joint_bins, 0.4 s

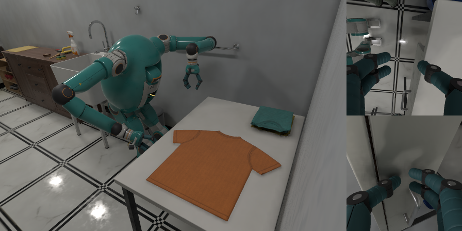R joints 2 87 -43 122 -74 -40 -42, 381 -357 720, 88 27 -40, -38 -11 -92, 11, tips 0 -13 145, 12 15 146, -12 15 146. L joints 98 56 -63 129 -90 94 93, 370 94 881, 0 -2 -100, 100 -1 0, 40, tips 0 29 145, 12 -28 146, -12 -28 147. Torso joints 403. Base. Camera 928 -1049 1408, -46 73 -50, 86 50 -6

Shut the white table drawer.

124 129 128 130 124 125 129 37 128 126 128 128 128 128 128 128 128 128 128 128 129 128 128 129 81 128 128 128 128 128 128 128 128 128 128 128 128 128
